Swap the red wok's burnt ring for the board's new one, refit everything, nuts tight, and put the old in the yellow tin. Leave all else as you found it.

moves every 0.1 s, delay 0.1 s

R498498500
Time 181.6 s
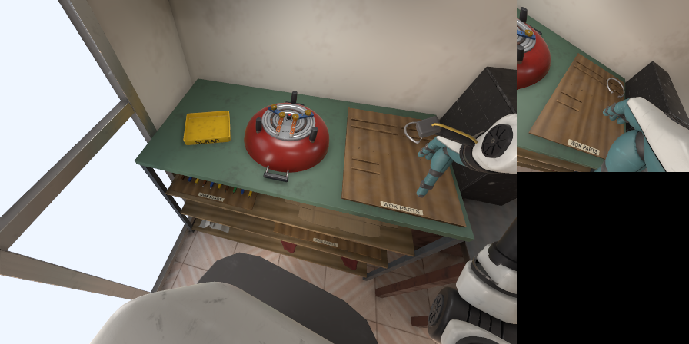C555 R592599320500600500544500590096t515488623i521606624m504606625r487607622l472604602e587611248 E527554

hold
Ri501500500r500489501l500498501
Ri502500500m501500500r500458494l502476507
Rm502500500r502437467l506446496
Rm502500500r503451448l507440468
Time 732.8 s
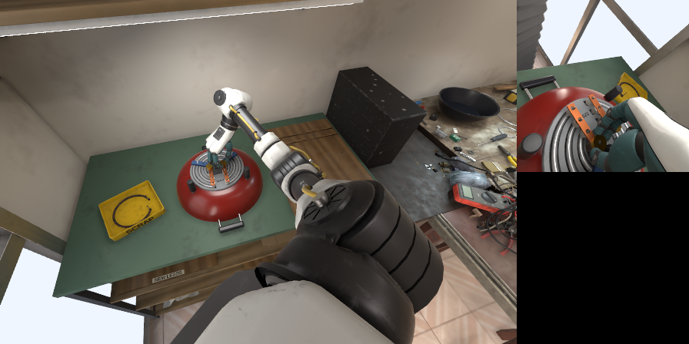C551 R467648379501600500417501444016t515531624i524562625m506563625r490540563l479539557e530607328 E449551

R500498498500552500500t502519494i498491498m499490496r500500497l500500498
R500498498500551500500t502522492i498490497m499488495r500500497l500500498
R500498498501550501500t502524491i498489496m499487494l500500498
R500499499501550501500t503524491r500501497l500501498
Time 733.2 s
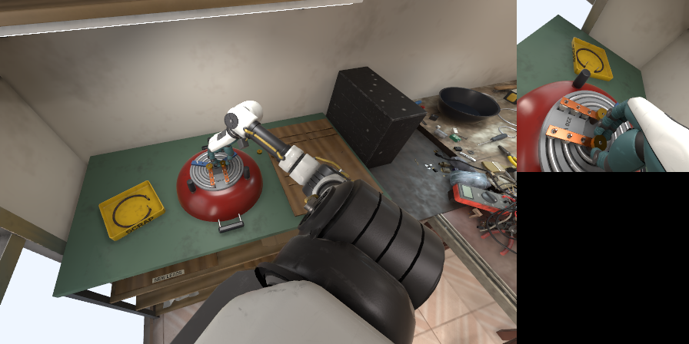C551 R467648379501600499401501512016t515531624i523561625m506563625r490540559l479540554e546611321 E449551

R500498499501552500500l500501498
R500498499500553499500
R500498499500552499500
R500498499501552499500r500501499l500501499
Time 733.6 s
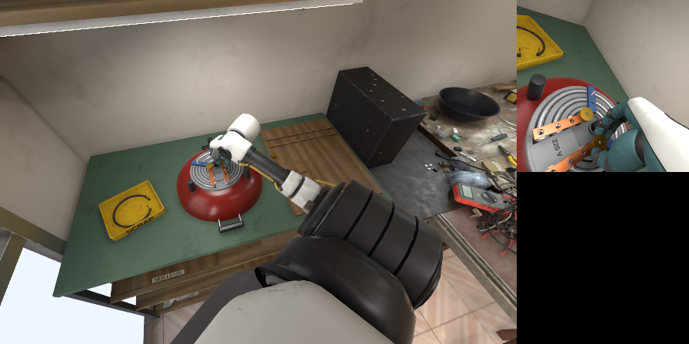C551 R467648379499600499433500574015t515532624i523561625m506563625r490541557l479541552e539622308 E449551

R501498499501552499500
R501498499500545499500
R501498499500537499500r499502499
R501498499500522499500
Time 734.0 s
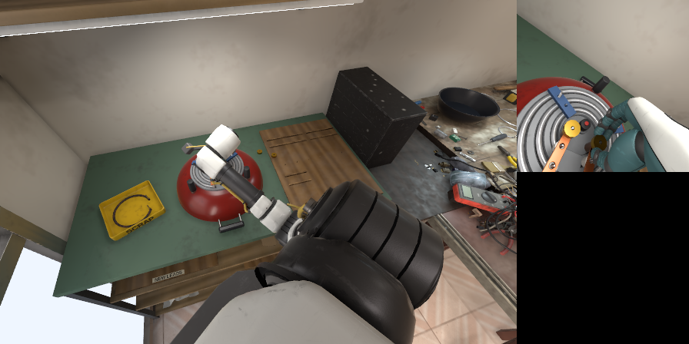C551 R467648379499600499492500600016t514531624i523561625m506563625r490542556l478542551e520628300 E449551

hold
R501498498500502499500
hold
hold
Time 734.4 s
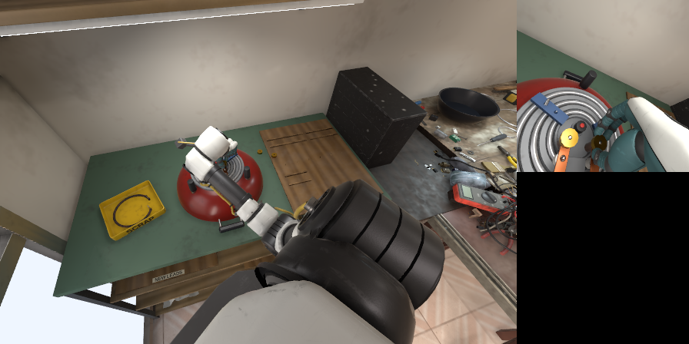C551 R467648379499600500506500600015t513532624i523561625m506563625r490543556l478542551e517628299 E449551

R501498498500508499500
R501498499500517500500
R501498499500522500500t506523491i498489496
R501498498500521499500
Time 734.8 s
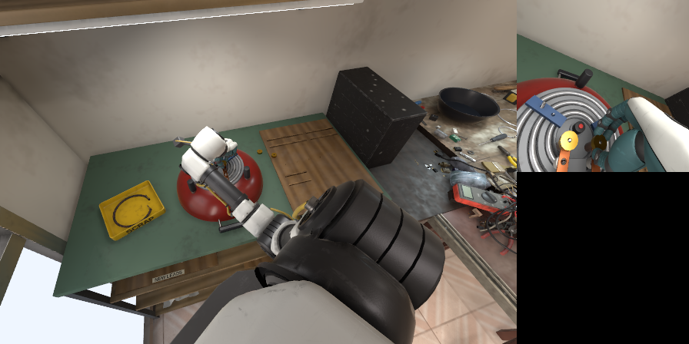C551 R467648379499600500521500598015t513532624i524561625m506563625r490543556l478542551e512627298 E449551

R501498498500514499500
hold
hold
Rt508523491
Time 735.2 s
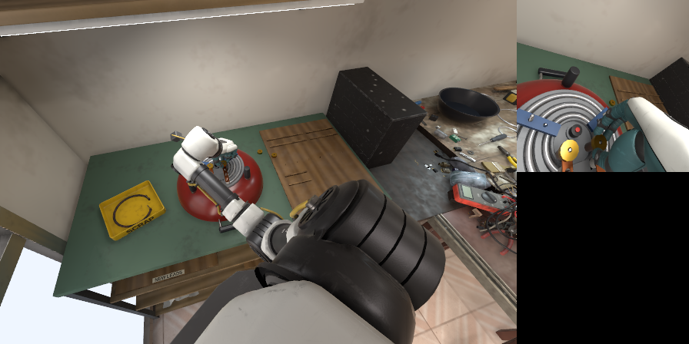C551 R467648379500600500536500593015t513532623i524561625m506563625r490543556l478542551e508626298 E449551

hold
R502498499500504500500
R501498499500513500500
R501498499500520500500
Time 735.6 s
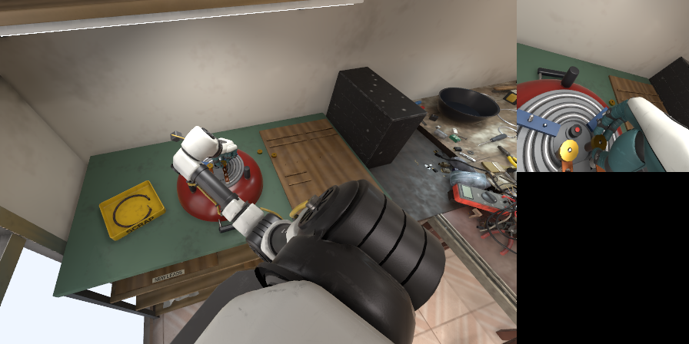C551 R467648379499600501540500592015t514532624i524561625m506562625r490543556l478542551e506626299 E449551

R501498499499522500500
R501498498499517500500
R502498498500509499500t509524491i497489496
hold
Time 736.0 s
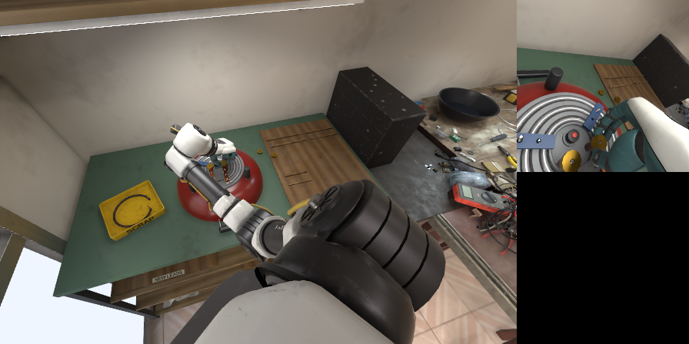C551 R467648379499600500562500579015t513532623i524561625m506562625r490543556l478542551e501624300 E449551

R502498498500501500500
hold
hold
R501498498500509500500
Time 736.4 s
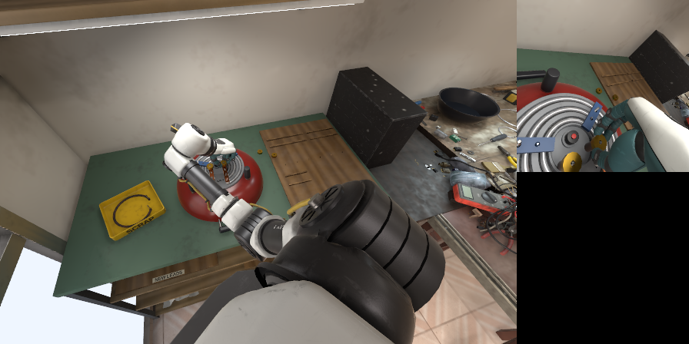C551 R467648379499600501563500578015t514532624i524561625m506562625r490543556l478542551e501624300 E449551

R501498498500518500500
R501498498499522499500
R502498498499521499500
R502498498500514500500
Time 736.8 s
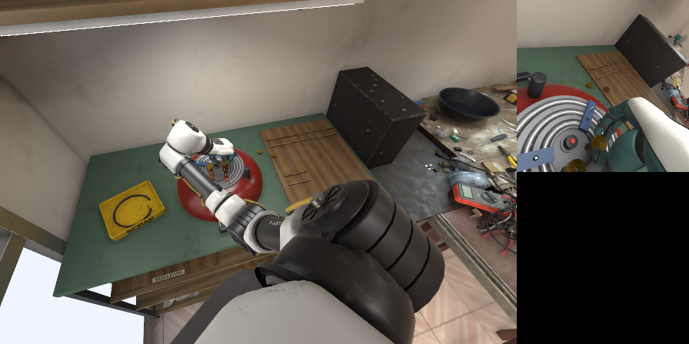C551 R467648379500600500580500560015t514532624i524561625m506562625r490543556l478542551e496620303 E449551

R502498497500507500500
Rt511525490
hold
hold
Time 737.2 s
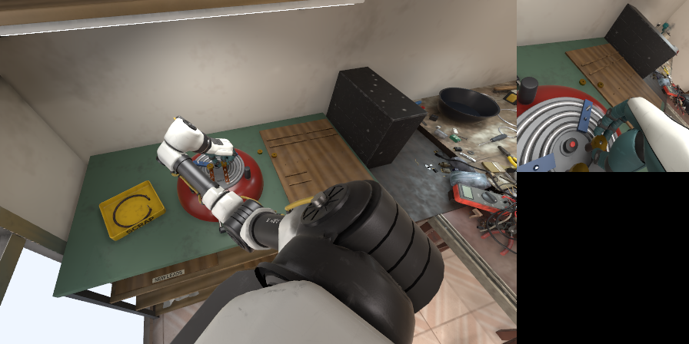C551 R467648379500600501583500555015t514532624i524560625m506563625r490543556l478542551e495619304 E449551

R501498498
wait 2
Rt509520493i498491497m500489495
R501498498500500500500t504508498i499497499m500496498
Rt500499500i500501500m500501500
Rt500497500i500503500m500503500
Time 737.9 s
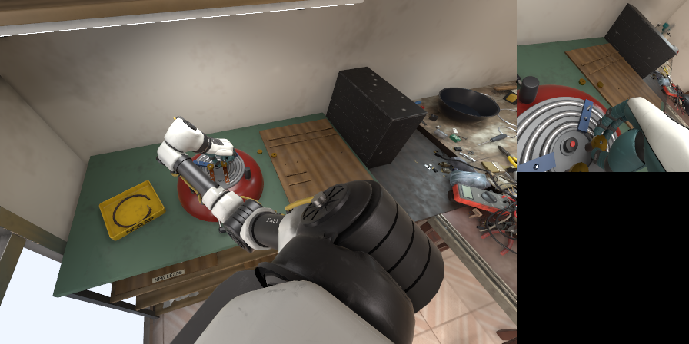C551 R467648379500600501583500556016t514531624i524561625m506564625r490543556l478542551e495619304 E449551

Rt500496500i500505500m500504500
Rt501493500i499507500m500507500r500499502l500499501
Ri499507500m500504500r500498506l501498505
R499498499t501497500i500504500r500499504l500499504
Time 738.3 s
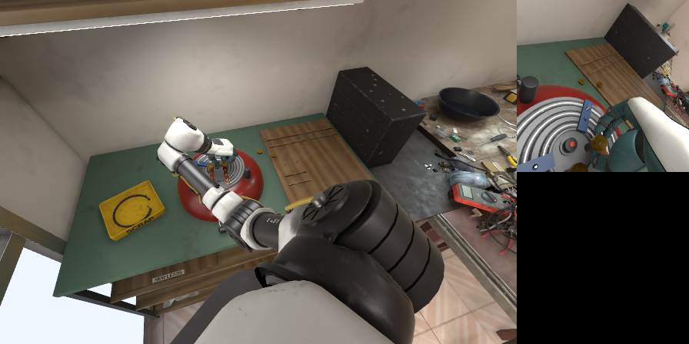C551 R467648379500600500583500555029t514525624i524568625m506570625r490542557l478541552e495619304 E449551

R499493499500499500500r500497504l500499503
R500484499r500498504l501498503
R503479500500497500500
R507480504500494500500l501499502
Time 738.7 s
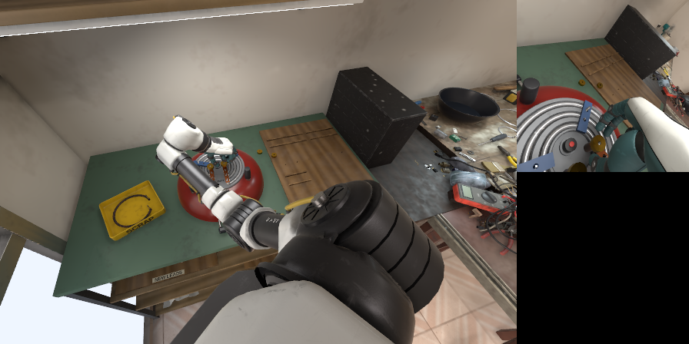C551 R467644379500600500583500556032t514523624i524570625m506570625r490539563l478538557e495619305 E449551

R516486511500490500500r500500502
R528492519500487500500r500501502l500501501
R539496527500485500500
R544498531500483500500l500501501
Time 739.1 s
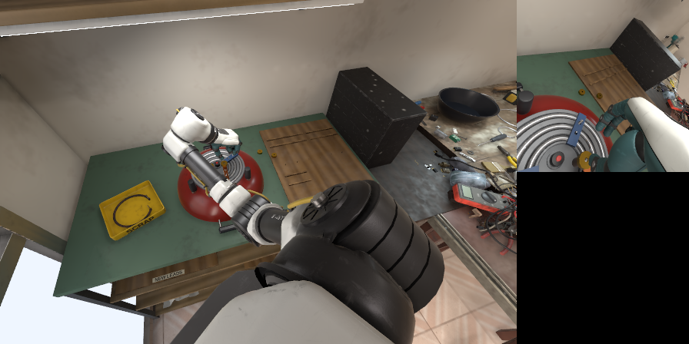C551 R475640386500600500573500568032t514523624i524570625m506570625r490540565l479539559e506620310 E449551

R546501533500482500500
R545505532500481500500
R544513531501481500500
R540524528501481501500
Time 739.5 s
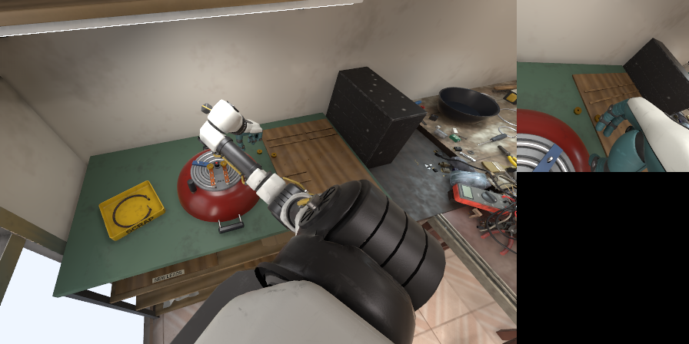C551 R493642399500600499554500584032t514523624i524570625m506570625r490540566l478539559e531617318 E449551

R536533525501481501500
R534538524500481500500
R532539523500482500500
R530538522501483500500
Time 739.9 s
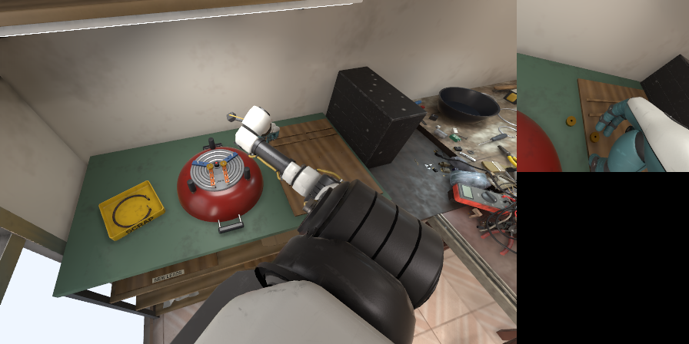C551 R508656410500600499529501596032t514523624i524570625m506570625r490540566l478539559e547612320 E449551

R525534517501485500500
R515527510501489500500
R506517503501494500500
R501507500
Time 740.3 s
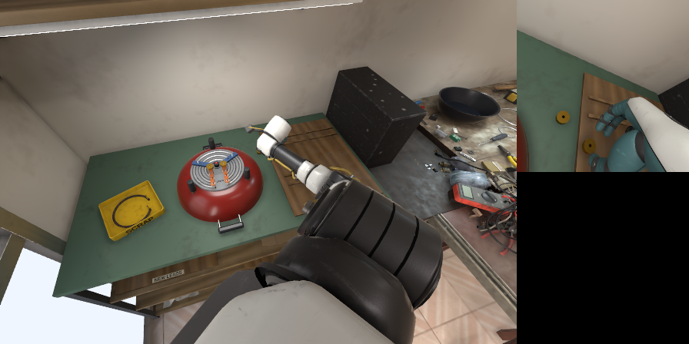C551 R516669417500600499511501599032t514523624i524570625m506570625r490540566l478539559e549611319 E449551

R500501499
R499499499500500500500
hold
hold
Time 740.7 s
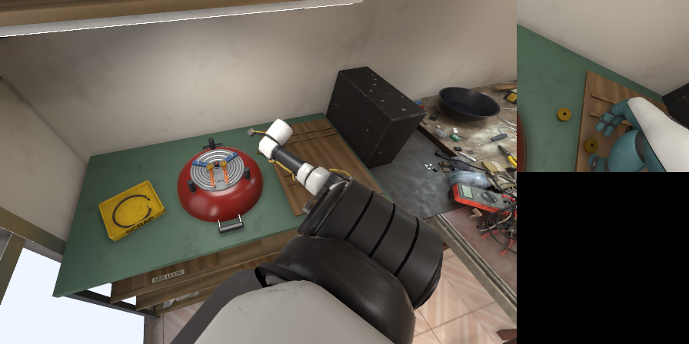C551 R516670417500600500510500600032t514523624i524570625m506570625r490540566l478539559e549611320 E449551

R500505499
R500511500
R500514500
R499512500
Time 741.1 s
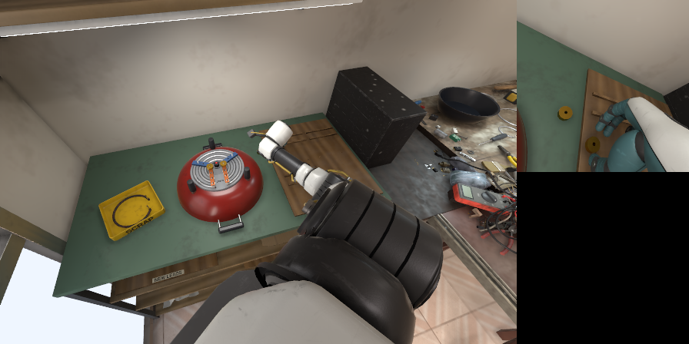C551 R516674417500600500510500599032t514523624i524570625m506570625r490540566l478539559e546612319 E449551

R499508499
hold
hold
hold
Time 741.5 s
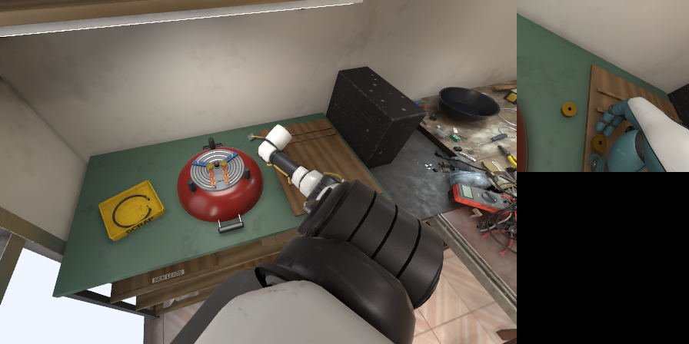C551 R516677418500600500510500600032t514523624i524570625m506570625r490540566l478539559e544613319 E449551

hold
Rt501505500i500496500m500495500
Rt501511500i500490500m500489500
Ri500490500
Rt500503500i499500500m500499500
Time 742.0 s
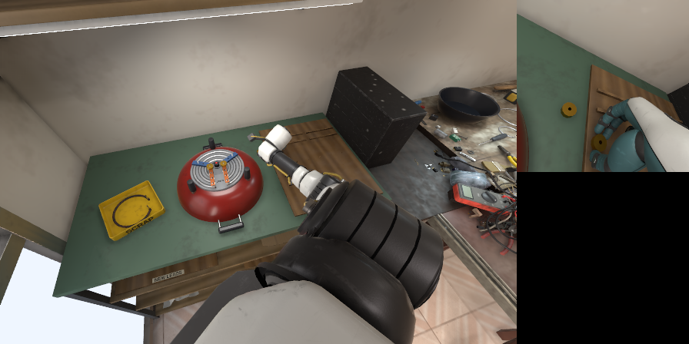C551 R516677418500600500510500600018t515529624i524563625m506563626r490540566l478539559e544613319 E449551

Rt500506498i499500499m500499498r500500497l501500498
Rt501509497i499499499m500498498
Rt501509498i499495499m500495498r500500497l501501497
R500498498501499500500r500500497
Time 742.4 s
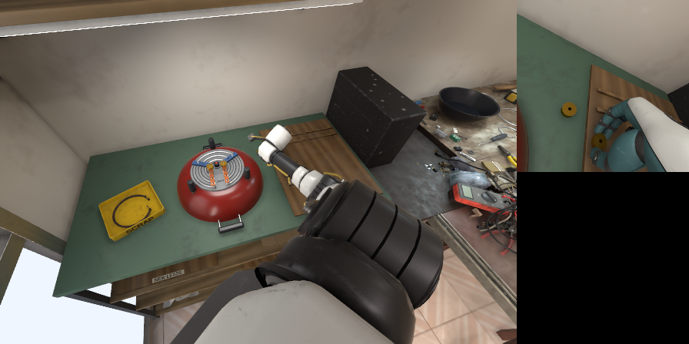C551 R516677418500600500510500600018t516532624i524565625m506564625r490540563l479539557e544613319 E449551

Rt500507498r500500497l501500498
R500498499500499500500t500508498r500500497l500500498
Rr500500497l500500498
Rt500509498i500495499l500500498
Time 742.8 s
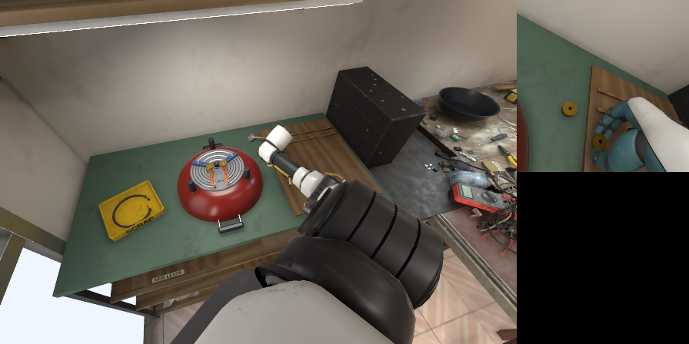C551 R516677418500600500509500600018t515531624i523564625m506563625r490540560l479540554e545613319 E449551

Rr500501497l500501498
hold
R499493498
R498484498500499500500t501509497r500501499l500501499
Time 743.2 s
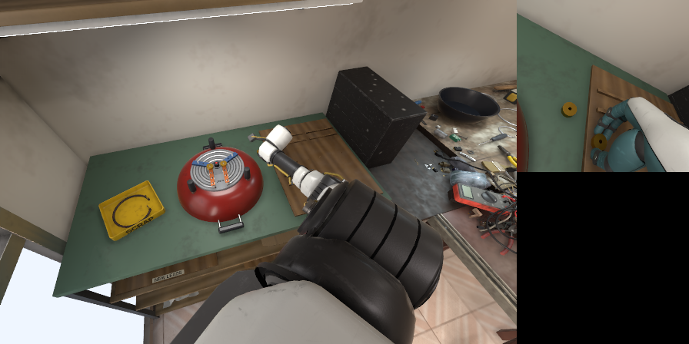C551 R516676417500600500509500600017t515531624i524564625m506563625r490541557l478541552e545613319 E449551

R494476497500495500500
R488471494500488500500
R482470491500482500500r499502499
R479470490500479500500
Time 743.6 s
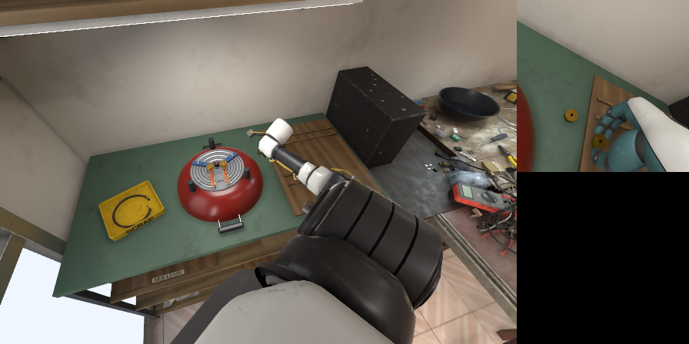C551 R512666416500600500494500600017t515531624i524564625m506563625r490542556l478542551e552609320 E449551

R478470490500479500500
R478471490500479500500
R478472490500479500500
R478472490500479500500
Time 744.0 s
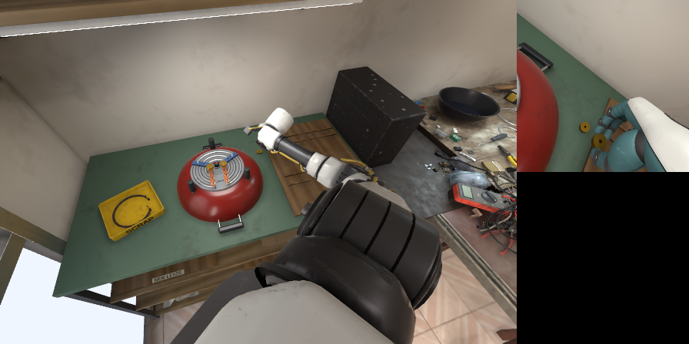C551 R503655412500600500465500594017t515531624i524564625m506563625r489543556l478542551e558603322 E449551

R478471490500479500500
R478473490499480500500
R477475490499480501500
R475479489500479501500
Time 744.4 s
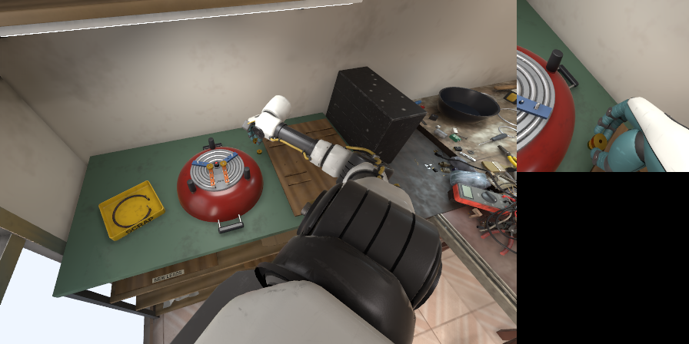C551 R494645408500600500440500580017t515531624i524564625m506563625r489543556l478542551e560598326 E449551

R473483488500479500500
R472487487500480500500
R469491487500479500500
R469495487500479500500
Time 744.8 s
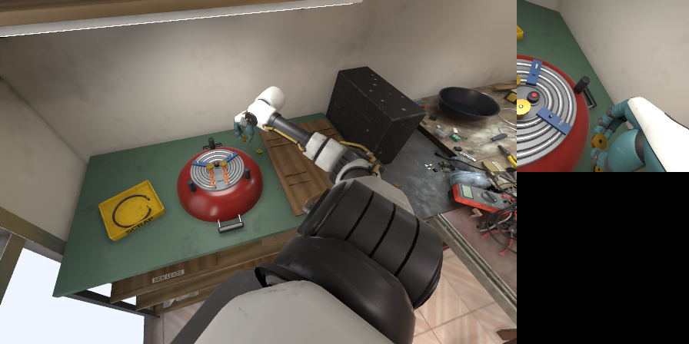C551 R483640403500600500419500559017t515531624i524564625m506563625r489543556l478542551e554599328 E449551

R467498486499479500500
R467498485500479500500
R467498485500480500500
R467498485500480500500
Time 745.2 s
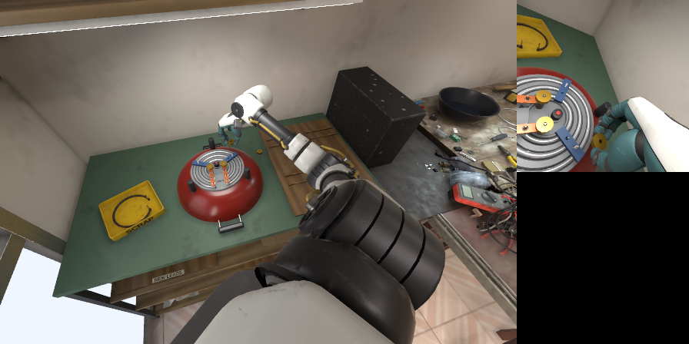C551 R470640398500600500406500533017t515531624i524564625m506563625r489543556l478542551e541605328 E449551

R467498485500479500500
R467498485500479500500
R468498485500480500500
R468498485500480500500
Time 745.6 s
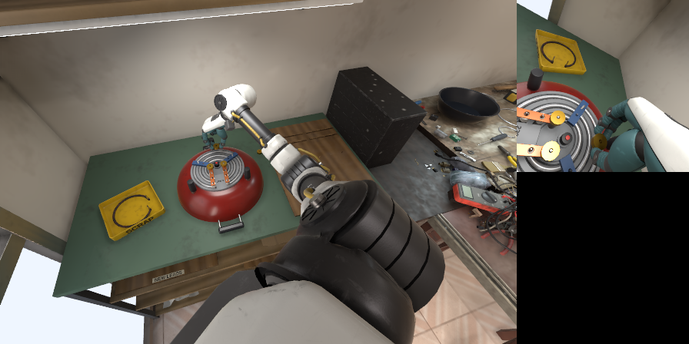C551 R457640392500600500400500504017t515531624i524564625m506563625r489543556l478542551e525607329 E449551

R468498486500479500500
R468498486500479500500
R471500487500481501500
R478503489500483500500
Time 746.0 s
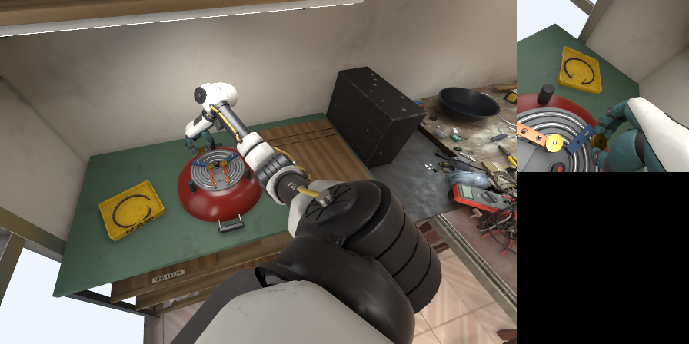C551 R444640387500600499403500476017t515531624i524564625m506563625r489543556l478542551e508604329 E449551

R487508492501485500500
R494513495501487500500
R499512497500490500500
R501505499
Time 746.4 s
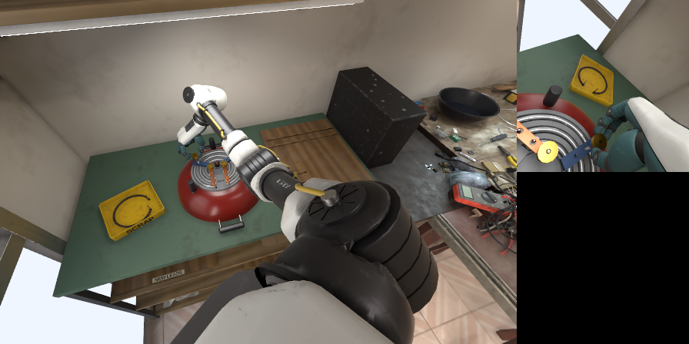C551 R441645385500600500409500458017t515531624i524564625m506563625r489543556l478542551e501601329 E449551

R501500499
hold
hold
R502501498501495500500
R504504499501491500500
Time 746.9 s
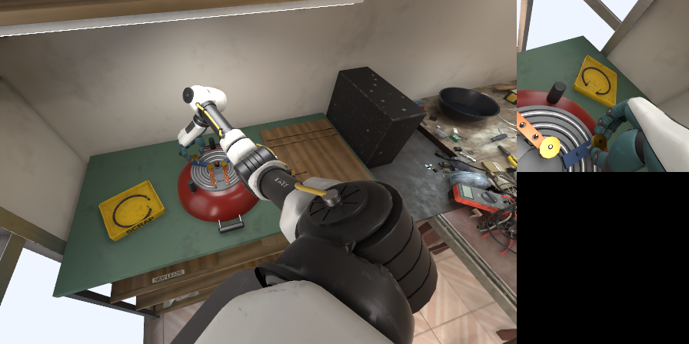C551 R441646385500600500410500457017t515531624i524564625m506563625r489543556l478542551e500600330 E449551

R504506499500492500500
R502506498
R501503498
R501500498501500500500
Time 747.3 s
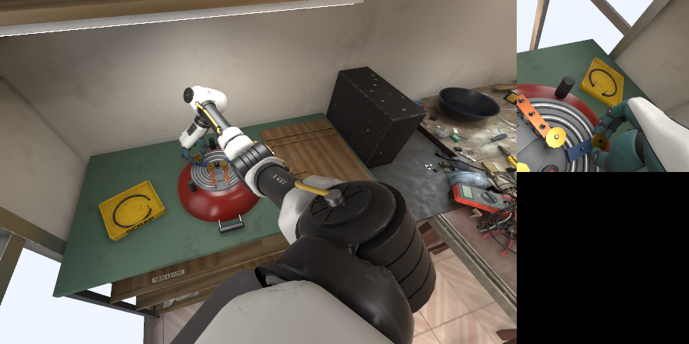C551 R442649385500600500414500449017t515531624i524564625m506563625r489543556l478542551e498598330 E449551

hold
hold
hold
hold
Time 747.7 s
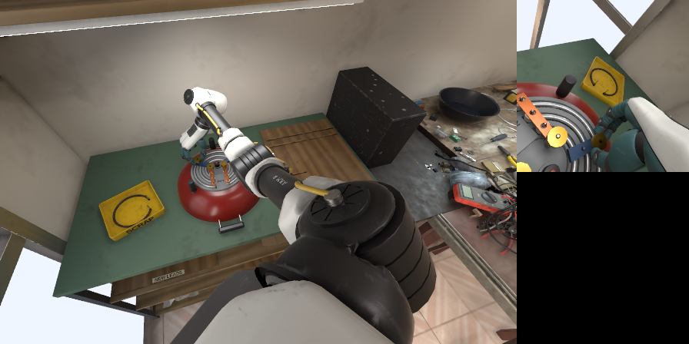C551 R442649385500600500414500449017t515531624i524564625m506563625r489543556l478542551e498598330 E449551

hold
R500497498
hold
R501497498
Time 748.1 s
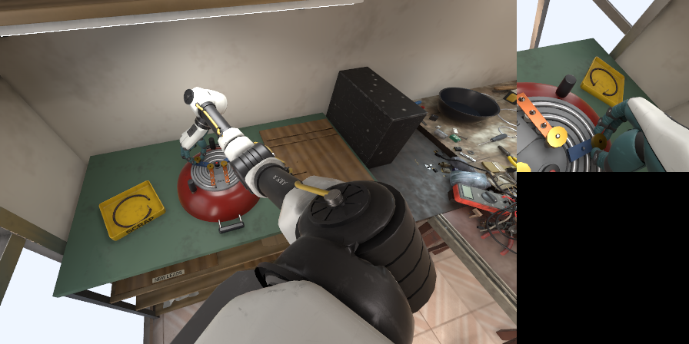C551 R442649385500600501414500449017t515531624i524564625m506563625r489543556l478542551e498598330 E449551

hold
hold
hold
R500501498i499494498m500496499
R500504498500501500500
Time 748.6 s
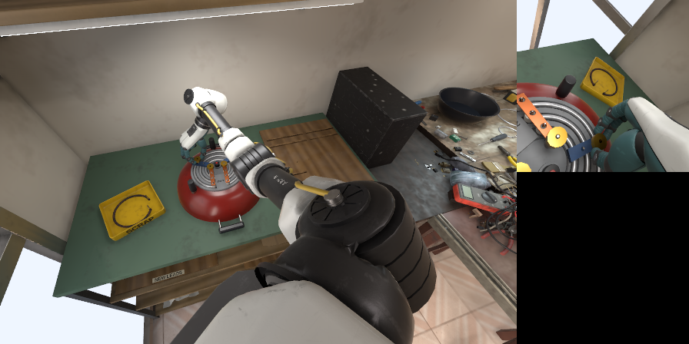C551 R442649385500600500414500449017t515531624i524564625m506563625r489543556l478542551e498598330 E449551

R500503498500505500500
R501500498500512500500
R501498498500526500500
R501498498500538500500
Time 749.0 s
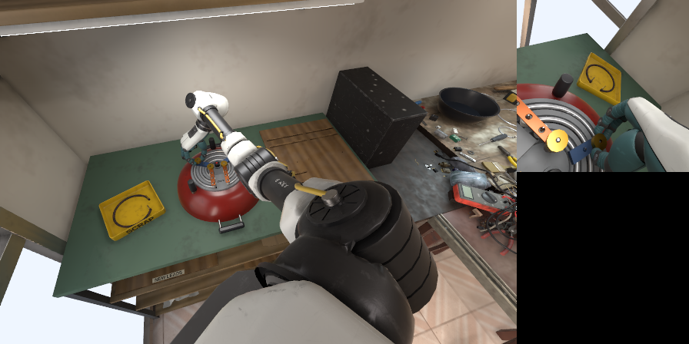C551 R442651385500600500406500465017t514531624i524564625m507564625r489543556l478542551e504604327 E449551

R501498497501546500500t502509498
R500498497501550500500
R499498497500554500500
R499498498500556500500
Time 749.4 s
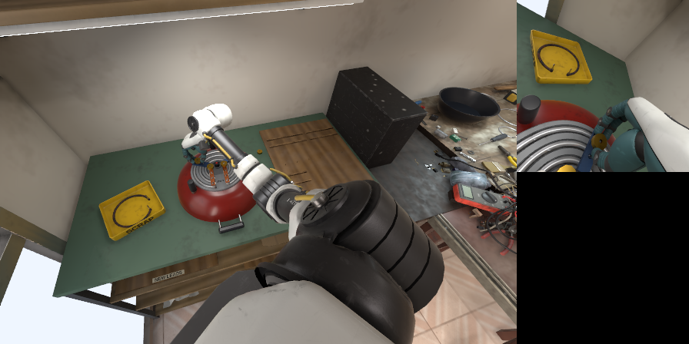C551 R442651385501600500405501532017t514531624i524564625m507564625r489543556l478542551e512617316 E449551

R499498498500557500500
R499498498501557500500t504508498m499495498
R499498499501557499500
R499498499501557499500
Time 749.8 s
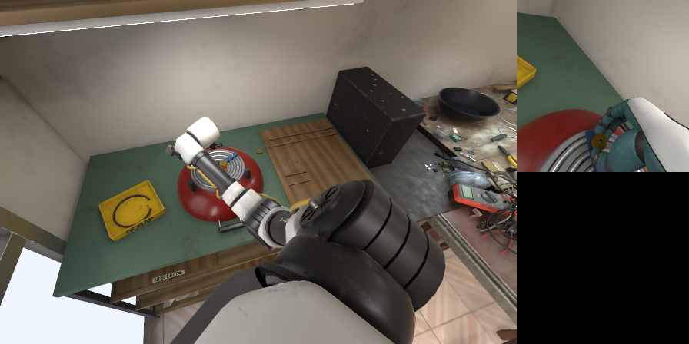C551 R442651385500600499457500590017t515531624i524564625m506563625r489543556l478542551e503622304 E449551

R499498499500557499500
R499498499500557499500
R499498499500556499500t501509497m500497499
R499498499500555499500
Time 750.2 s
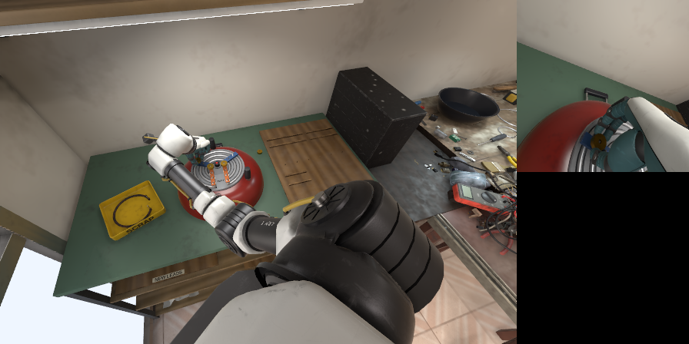C551 R442651385499600499524501597017t516531624i524564625m506562625r489543556l478542551e490619301 E449551

R500498500500552498500
R500498499500545498500
R501497499500533499500
R501497499500518499500
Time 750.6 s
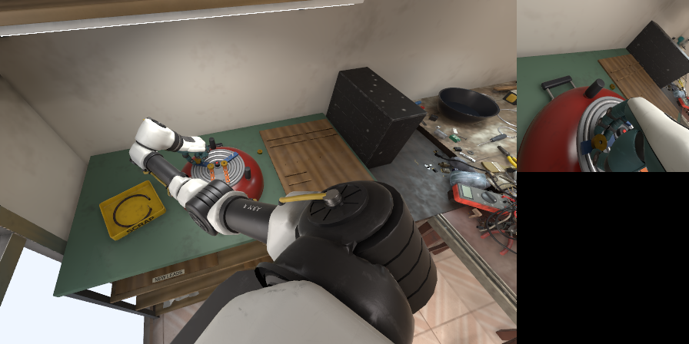C551 R442651385500600500582500557017t514530624i524563625m506562625r489543556l478542551e474602309 E449551

hold
hold
hold
R501496499499496500500t502506499i499498499m500499500
R501494499499490500500t500501500i500499500m500499500
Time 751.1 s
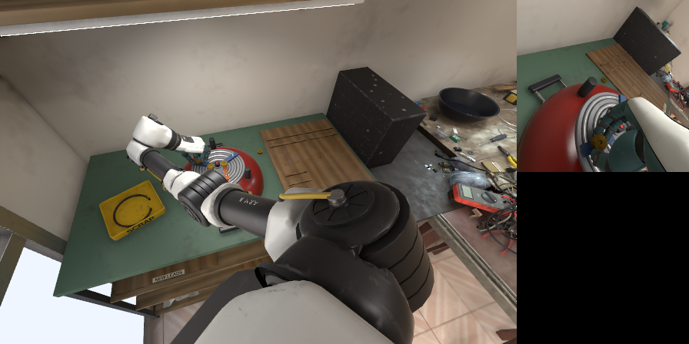C551 R442651385500600500585500553017t514530624i524563625m506562625r489543556l478542551e473600310 E449551

R501493499500476500500t500498500i500502500m500502500
R500494498500464500500t500497500i500503500m500504500
R501496497500456500500i500503500
R500496498500449500500m500503500r500499501l500499501
